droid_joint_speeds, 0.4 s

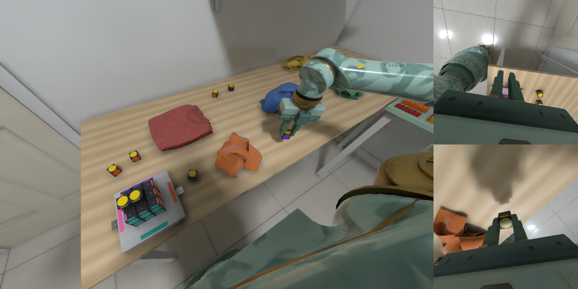R joints 77 95 -66 128 -123 102 36, 378 -424 80, 0 -1 -100, -57 -82 1, 26. L joints 90 75 -52 136 158 -140 21, 372 311 183, -1 0 -100, 100 -8 -1, 12. Torso joints 187. Base. Head -30 52. Camera 201 -38 452, 53 -31 -79, -50 -87 0

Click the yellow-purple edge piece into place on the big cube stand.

[0.47, -0.70, -0.04, 0.32, -0.25, 0.70, -1.29, 1.00, 0.01, 0.00, 0.00, 0.00, 0.02, -0.01, 0.01, 0.89, -0.003, 0.000, 0.000, 0.000, 0.00, 0.00]
